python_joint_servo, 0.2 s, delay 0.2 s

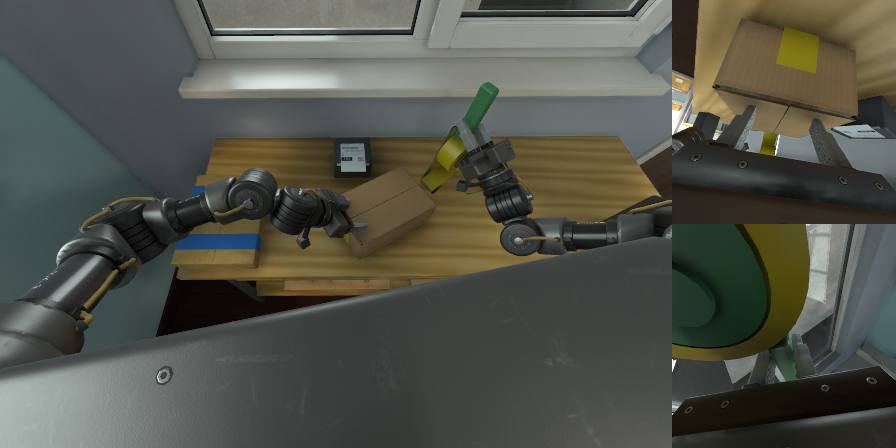R joints 29 66 -88 106 74 10 57, 515 -395 285, 86 29 42, -32 95 -1, 22. L joints 53 13 -81 108 -45 -39 78, 419 -121 120, 22 -68 -70, 95 32 0, 72. Torso joints 795. Base. Camera 111 -13 691, 45 -9 -89, -19 -98 0
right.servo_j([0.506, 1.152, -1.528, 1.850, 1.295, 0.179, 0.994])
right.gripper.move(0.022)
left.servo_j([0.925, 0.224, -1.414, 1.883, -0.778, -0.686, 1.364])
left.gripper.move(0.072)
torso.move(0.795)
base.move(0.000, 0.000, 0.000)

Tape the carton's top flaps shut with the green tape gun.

right.servo_j([0.473, 1.111, -1.503, 1.839, 1.297, 0.188, 0.961])
right.gripper.move(0.009)
left.servo_j([0.923, 0.223, -1.419, 1.872, -0.782, -0.682, 1.360])
